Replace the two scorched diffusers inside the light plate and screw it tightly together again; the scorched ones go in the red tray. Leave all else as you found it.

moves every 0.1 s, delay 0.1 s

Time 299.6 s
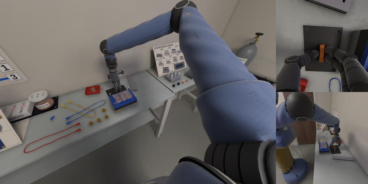C541 R454638418500600500549499413018t500479676i515519678m485520678e551511390

Rt500504500i500495500m500496500
Rt500501500i500495500m500496500
Rt500499500i500500499m500496500
Ri500500499m500495500
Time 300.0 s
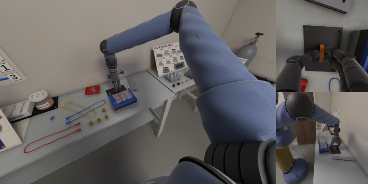C541 R454638418500600500549499413012t500481677i515515679m485516678e551511390

Rt500506498i500495498m500498499
Rt500512496i500490497m500495497
Rt500517494i500488496m500492496
Rt500515494m500491496
Ri500488496
hold
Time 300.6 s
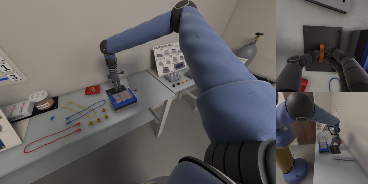C541 R454638418501600500549499413009t500483676i515514678m485514678e551511390

hold
R500495499
R500489499
R499481499
R499474498
R499465498
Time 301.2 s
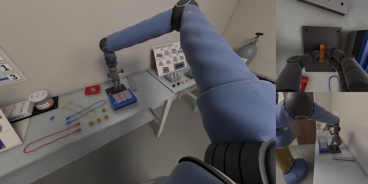C542 R454634418500600500549500413009t500483676i515514678m485515678e552508389

R500457499e502478492
R500454498e501475490
R501455495e503478491
R507465483e511483492
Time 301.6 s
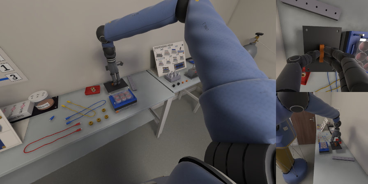C541 R454617418500600500549500413009t500483676i515514678m485515678e554498385

R514477471e520488494
R518488463499501500500e524494496
R520495460
R520499459
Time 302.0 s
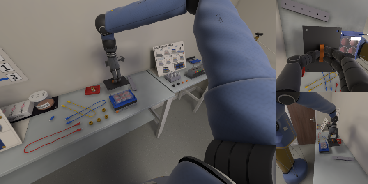C541 R460606407500600500549500413009t500483676i515514678m485515678e562492382

R519499459
R519501460e520500497
R517503463e517501497
R511507474
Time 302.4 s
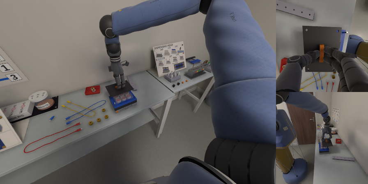C541 R469607390500600500548500413009t500483676i515514678m485515678e573491380

R505510486
R502507495
Ri500487495
hold
